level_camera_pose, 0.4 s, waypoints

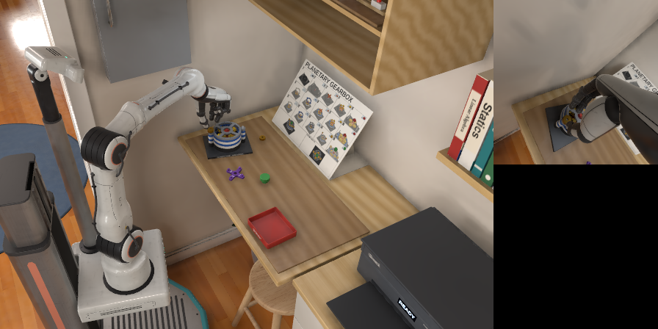R -130 1105 1490, 1 100 1, 52 -1 85, 31, tips 21 40 176, 34 93 178, 9 93 178, -14 57 94, -30 56 84. Base. Camera 1245, 1 67 75, 100 -1 0
R467776622501600501552499585031t500500500i500500500m500500500r500500500l500500500 B500500500

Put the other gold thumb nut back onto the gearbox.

R505781631500600501549499587031m500500499l499500500
